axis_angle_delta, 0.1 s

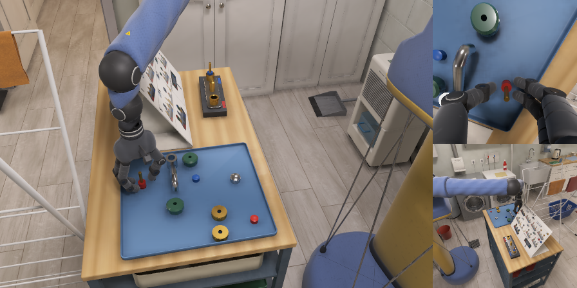R 843 -255 38, -1 0 -100, 98 20 -1, 32, tips 0 -28 177, 15 27 178, -15 27 178. Camera 881 475 837, -24 -68 -69, -94 34 0

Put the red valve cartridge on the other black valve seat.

position: 0.0 0.1 -0.7; rotation: 0.23 -0.97 0.09 0.3; gripper: 3.2; thumb: 0.0 0.0 0.0; index: 0.0 0.0 0.0; middle: 0.0 0.0 0.0
